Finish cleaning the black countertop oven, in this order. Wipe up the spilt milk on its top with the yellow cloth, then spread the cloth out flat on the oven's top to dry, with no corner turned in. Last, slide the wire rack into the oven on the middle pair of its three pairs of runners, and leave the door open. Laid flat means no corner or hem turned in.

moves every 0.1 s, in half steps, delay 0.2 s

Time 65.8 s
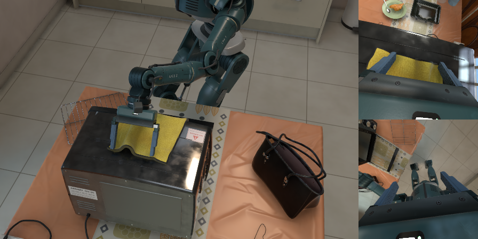C548 R459671605500600500446500584110e464651671 L469744442488576436402501520110e523730528

hold
hold
hold
L502510497
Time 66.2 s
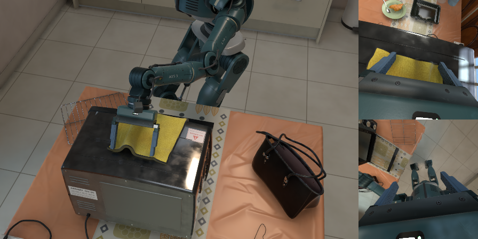C548 R459671605500600500446500584110e464651671 L469744442487576436402501520110e523730528

L501502498
L501494498501498498490
L501488506500498500490
L500484514499500502490
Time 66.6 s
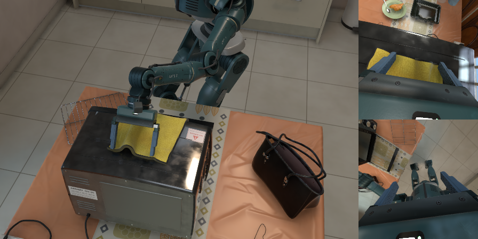C548 R459671605500600500446500584110e464652671 L469744442488577437402501520105e523729528

L499490522499500502476
L497496522
L497508518
L499516509
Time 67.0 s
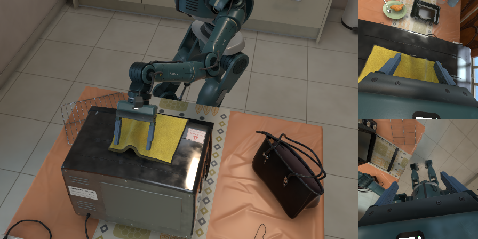C548 R459671605500600500446500584110e464651671 L468742446488576436402500520077e525732528

L500518503
L500514500
L500510500
L500508500500500500500
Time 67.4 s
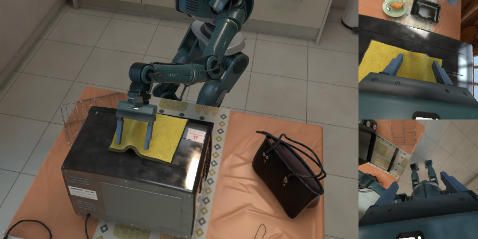C548 R459671605500600500446500584110e464651671 L468744447487576436402500520076e526735528

hold
hold
L500508500501500498524
L500510500
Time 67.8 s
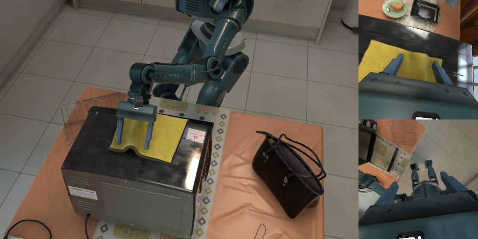C548 R459671605500600500446500584110e464651671 L468744447487575435402500520076e526735528

L498510499
hold
L498510496503500500500
L497512490
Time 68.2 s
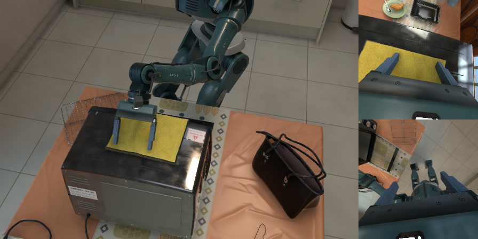C548 R459671605500600500446500584110e464651671 L468744447488575435402501520099e526735528

L496512485500500500500
L494510474497500500500
L491510464494500501500
L492510460493500500500
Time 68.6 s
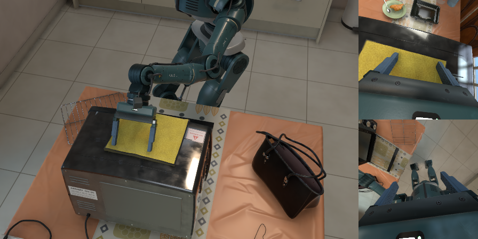C548 R459671605500600500446500584110e464651671 L468744446487575435402501520099e525734528

L493510458492500501500
L491510457493500503500
L492508460494500501500
L493508465494500501500
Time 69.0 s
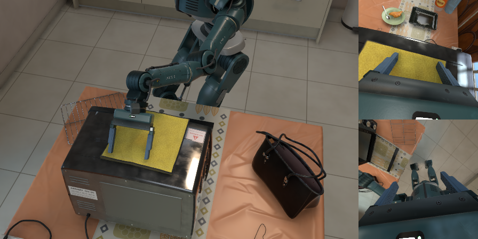C548 R459671605500600500446500584110e464651671 L466744438486570430402501520099e521730529

L494508474494500501500
L499508484
hold
hold
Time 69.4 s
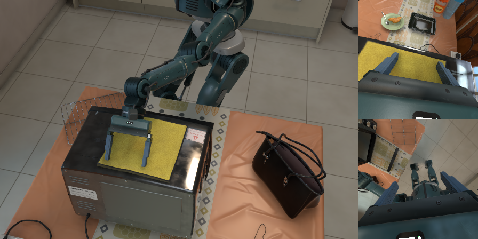C548 R459671605500600500446500584110e464651671 L464744432486567427402501520099e516721531

hold
L501486508
L501464523503500500490
L493458554508496499490
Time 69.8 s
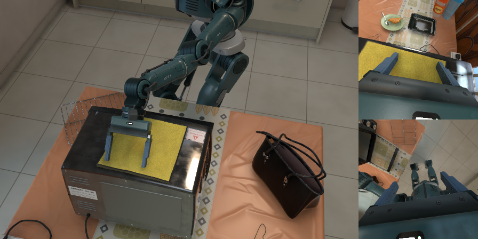C548 R459671605500600500446500584110e464651671 L465744432486567427402501520099e516720531

L481464585518494498476
L474474602524492497500
L471480607525492496500
L470484611525492496500
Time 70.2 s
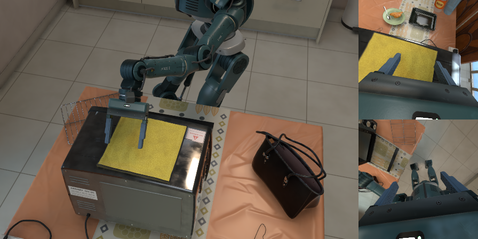C548 R459671605500600500446500584110e464651671 L462735448489575435401500516078e517725530

L472484612527492497500
L472486612527492497500
L470488611527492497500
L472494598521492498500
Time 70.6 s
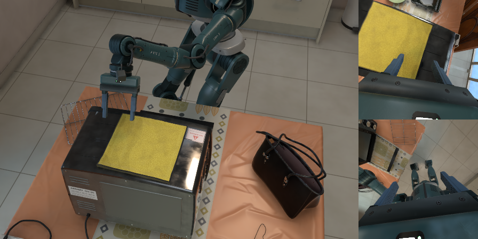C548 R459671605500600500446500584110e464651671 L456732471495586449401500510072e511725534

L475500583516492499500e494492505
L477506577514492500500e521468481
Re498500499 L477514584516492499500e535456476
L477524599517490500500e523462485
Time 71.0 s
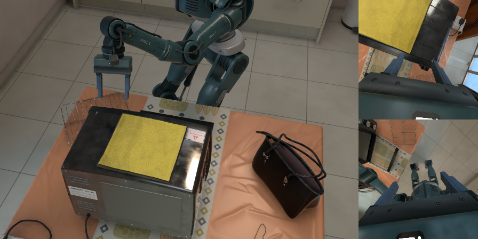C548 R459671605500600500446500584110e464652671 L450732490498592460400499504072e509723535

L472530608519490501500e508476496
L470530608519490501500e495480504
L470530608519490501500e486488510
L470530608519488501500e480498515
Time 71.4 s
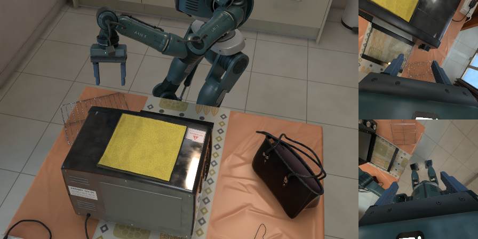C548 R459671605500600500446500584110e464652671 L444737512500596471400500497072e512717533

L469534606517490500500e476496517
L468538600517490500500e481490516
L468548590513490502500e480488515
L469564578510490503500e484494513
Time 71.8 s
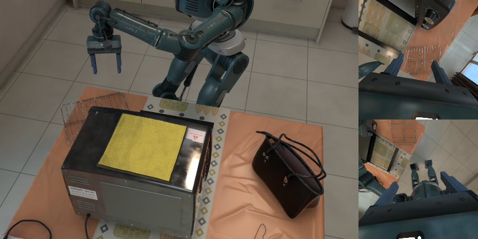C548 R459671605500600500446500584110e464652671 L439743532502598482400500491072e508716536

L469576568509490501500e478516517
L467586560509490501500e473536520
L467590557509490501500
L465590556508490503500
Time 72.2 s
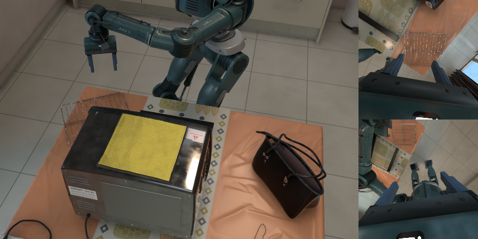C548 R459671605500600500446500584110e464652671 L431760550502599490402500482072e502718541

L467590557506490502500
L468590556506490502500
L468590556506490502500
L468590556506490502500
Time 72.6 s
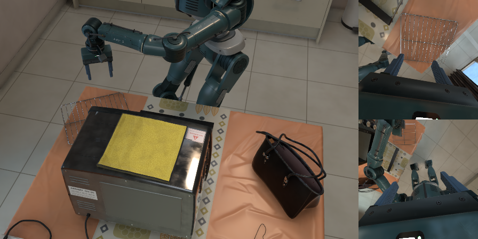C548 R459671605500600500446500584110e464651671 L424780562502600495403500474072e496729548

L470584550505490503500
L475578541505490503500
L483570527
L491562516
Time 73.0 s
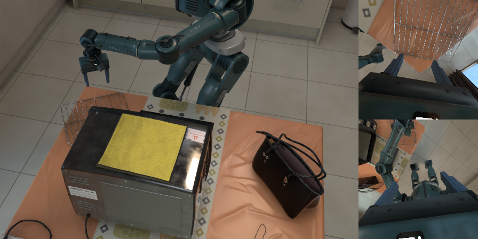C548 R459671605500600500446500584110e464651671 L418798573501600499406500467072e491738557

L497554505
L499548502
L498540499
L500528500
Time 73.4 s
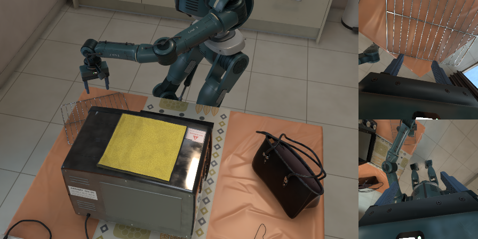C548 R459671605500600500446500584110e464651671 L417809575500600500406500466072e490743562

L500514500
L500506500
hold
hold
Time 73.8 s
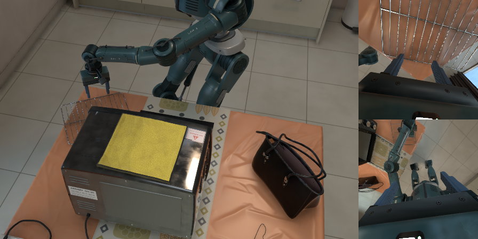C548 R459671605500600500446500584110e464651671 L416814575500600500406500466072e489746564

L494516498
L489532495
L491536499502500501500
L496528499
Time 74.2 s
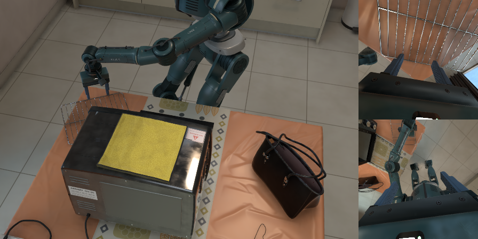C548 R459671605500600500446500584110e464651671 L416817575500600500406500466072e489746565

L498516499
L498506499
hold
hold
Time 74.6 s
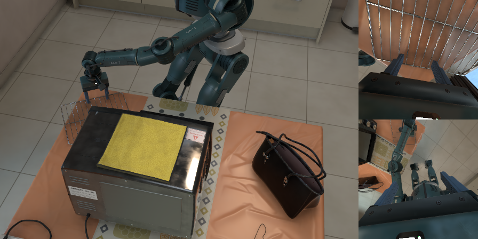C548 R459671605500600500446500584110e464651671 L415822574500600501406500466072e488748570

hold
L500504500
L500508500
L500510500
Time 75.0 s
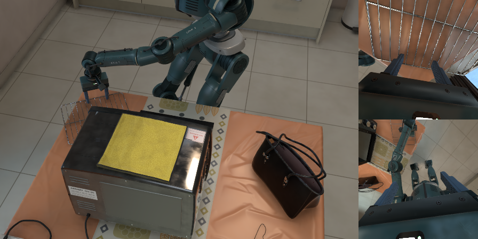C548 R459671605500600500446500584110e464651671 L415822574500600500406500466072e488748570

L498508499
L500508500
L500510500
L500510500
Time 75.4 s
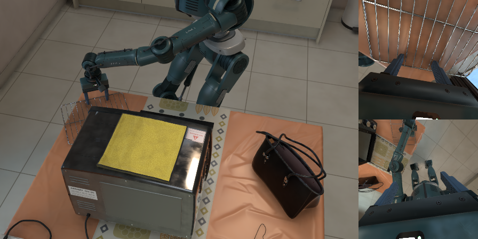C548 R459671605500600500446500584110e464651671 L415824574500600500406500466072e487749571

L500500500
hold
hold
hold
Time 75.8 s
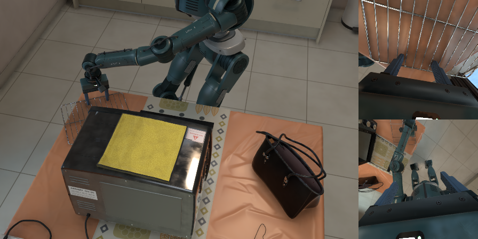C548 R459671605500600500446500584110e464651671 L415824574500600500406500466073e487749572

hold
hold
hold
L499502502500500500473
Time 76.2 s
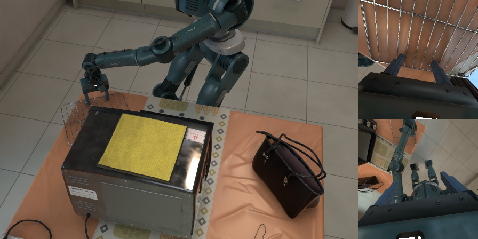C548 R459671605500600500446500584110e464651671 L415824574500600500406500466073e487749572

hold
hold
hold
hold
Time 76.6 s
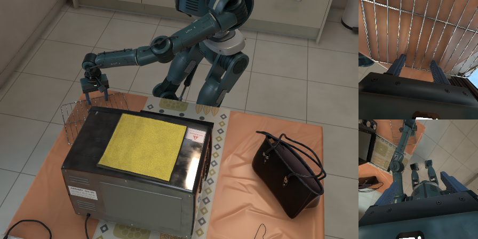C548 R459671605500600500446500584110e464651671 L415824575500600500406500466065e487749572

hold
L496492499494498498500
L488476499490498497500
L482448504488500496500
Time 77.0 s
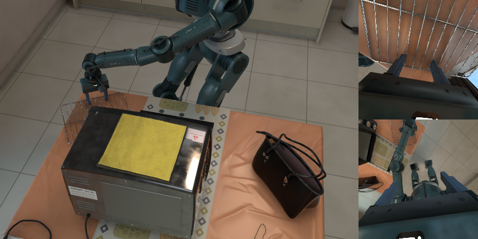C548 R459671605500600500446500584110e464651671 L414824575500600499406500466065e486748573

L481422509488500496500
L489410512492500497500
L501410508497502498500
L523422499498504499500
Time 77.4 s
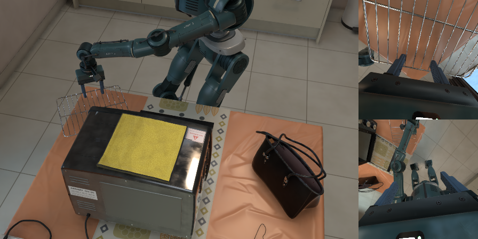C548 R459671605500600500446500584110e464651671 L411812576502600492406500465065e484743576

L545438492498508499500e534484418
L566456480500512500500e550494405
L580468474500514500500e563500405
L587476471501516498500e566500414
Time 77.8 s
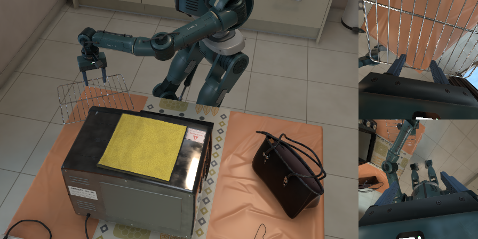C548 R459671605500600500446500584110e464651671 L417797575502600491405499470065e487738563

L588478469500516497500
L586476468500516497500
L585476470500516497500
L586476473498516499500
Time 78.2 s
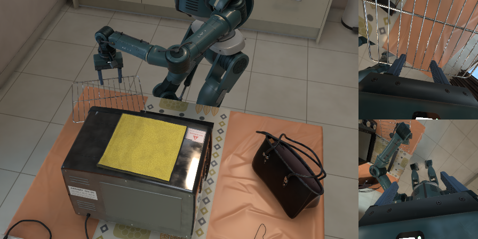C548 R459671605500600500446500584110e463651671 L435791569501600491402499481065e501738545

L587476474498516499500
L587476474501516498500
L587478474501516498500e579482458
L589482472500516497500
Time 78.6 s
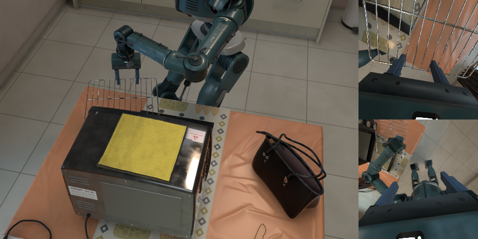C548 R459671605500600500446500584110e463651671 L456785563500600491400499494065e521737530

L589484472498516499500
L588486469500516500500
L588490467500518500500
L584494464500516497500
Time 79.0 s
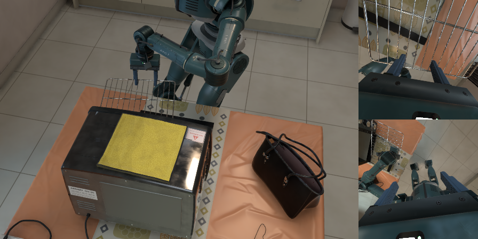C548 R459671605500600500446500584110e464652671 L472782557499600491400499505065e535734525

L585498463500514497500
L585500460500512500500
L582500458500508500500
L575500457498504499500
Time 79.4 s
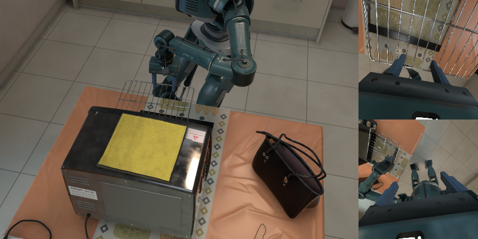C548 R459671605500600500446500584110e464652671 L493781548498600492402500517065e563730522

L562498458498502499500
L539498459
L515498462
L499500470
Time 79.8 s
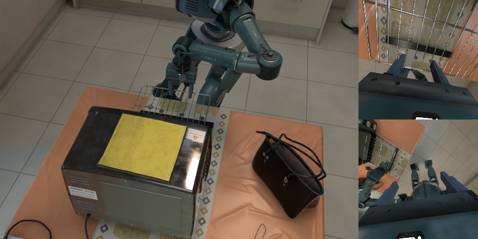C548 R459671605500600500446500584110e464652671 L506781539498600492402500520065e580725526

L496500478
L496498488
hold
hold
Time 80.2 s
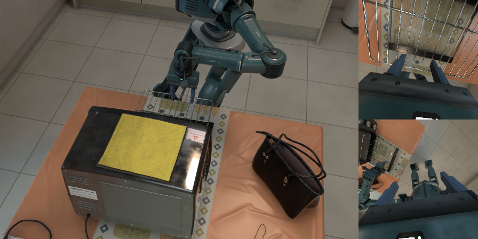C548 R459671605500600500446500584110e464652671 L506781535499600492402500520065e581725526

hold
L500500493503500502500
L499500487506502502500
L498500482504502501500
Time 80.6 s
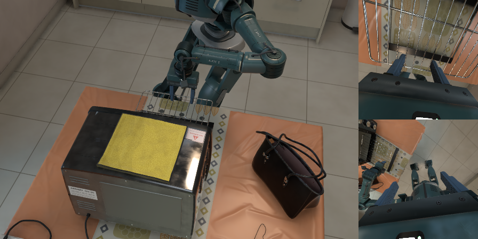C548 R459671605500600500446500584110e464651671 L506781534498600493402500520065e581725526

L497500483
L498498489500500500500
hold
hold
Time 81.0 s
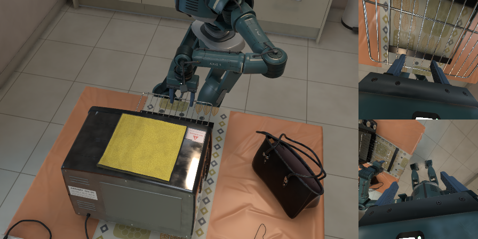C548 R459671605500600500446500584110e464651671 L506781531498600496402499521065e581725526

hold
L498500499
L497500493
L498500489
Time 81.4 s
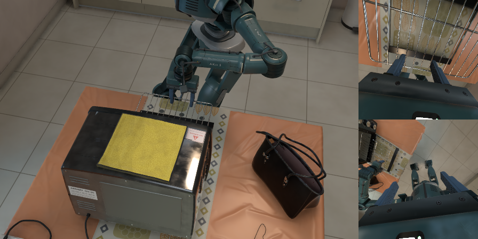C548 R459671605500600500446500584110e464651671 L505781530498600496402499521065e581725526

L498498489
L498498489
L498498489
L498498489
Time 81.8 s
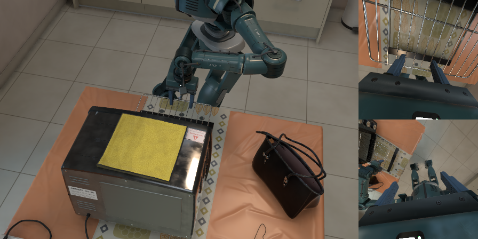C548 R459671605500600500446500584110e464651671 L505781529498600496402499521065e581725526

L497498490
L497498490
L498500489
L498500489
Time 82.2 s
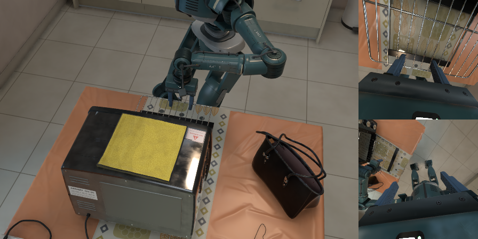C548 R459671605500600500446500584110e464651671 L505781526498600496402499521065e581725526

L498498489500500500500
L498498486
L497500483
L503500500497500500500
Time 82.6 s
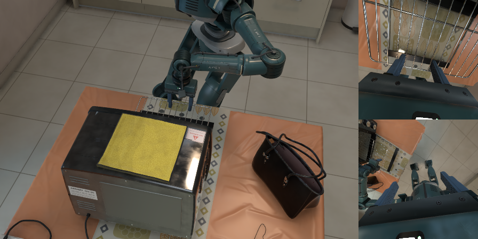C548 R459671605500600500446500584110e464651671 L504781525499600497402499520065e580725526

hold
hold
hold
hold
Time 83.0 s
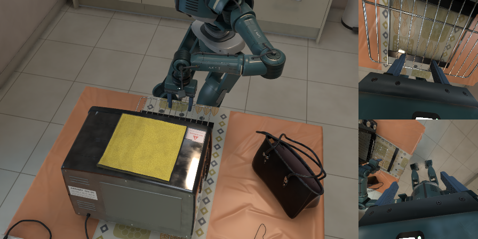C548 R459671605500600500446500584110e464652671 L504781525499600496402499520065e580725526

hold
L503498500
L504494501498500499500
L503492500
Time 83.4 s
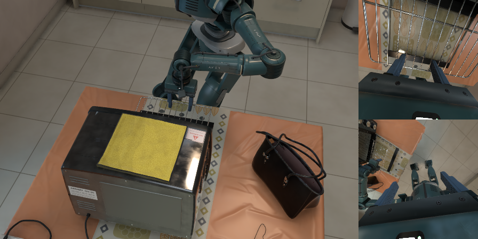C548 R459671605500600500446500584110e464652671 L504781525499600496402499521065e580725526

L501492496
L499496492500498500500
L499498487
L500500483
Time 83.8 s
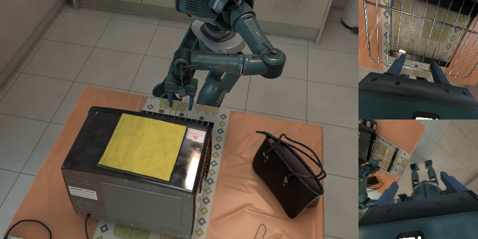C548 R459671605500600500446500584110e464651671 L504780525499600497402500521065e580725526

L501500498
hold
hold
hold
